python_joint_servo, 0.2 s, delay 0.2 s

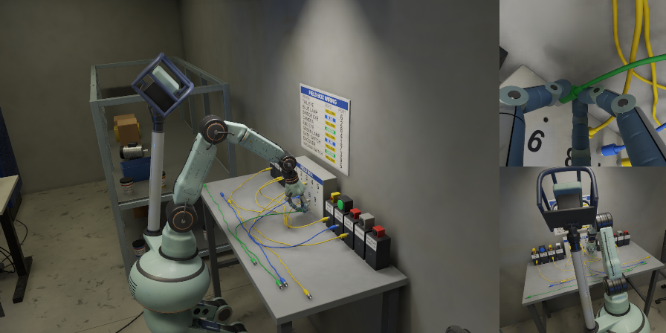R joints 12 10 107 5 37 -111, 486 -96 55, 25 -3 -97, -10 99 -6, 6, tips 0 -23 145, 2 1 144, -8 1 146. Torso joints 149. Base. Camera -449 -1506 937, 41 84 -37, 88 -46 -7
arm.servo_j([0.205, 0.176, 1.860, 0.093, 0.654, -1.940])
arm.gripper.move(0.006)
arm.move_thumb(0.000, -0.023, 0.145)
arm.move_index(0.002, 0.001, 0.144)
arm.move_middle(-0.008, 0.001, 0.146)
torso.move(0.149)
base.move(0.000, 0.000, 0.000)

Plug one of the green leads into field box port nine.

arm.servo_j([0.201, 0.169, 1.861, 0.100, 0.635, -1.974])
arm.gripper.move(0.020)
arm.move_thumb(0.000, -0.004, 0.136)
arm.move_index(-0.022, -0.012, 0.123)
arm.move_middle(0.021, -0.013, 0.124)
